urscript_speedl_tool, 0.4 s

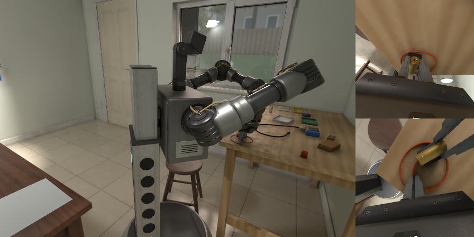R 370 435 962, -11 93 34, 95 0 30, 3. L 423 420 1043, -33 92 -22, 56 0 -83, 25. Base. Camera 459, 1 32 95, 100 -3 0

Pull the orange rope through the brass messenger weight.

speedl(in_tool([0.040, -0.020, -0.002, -0.36, -0.09, 1.03]), a=5) # right
rq_move(255) # right
speedl(in_tool([0.000, 0.000, 0.000, 0.00, 0.00, 0.00]), a=5) # left
rq_move(254) # left
set_base([0.000, 0.000, 0.000])
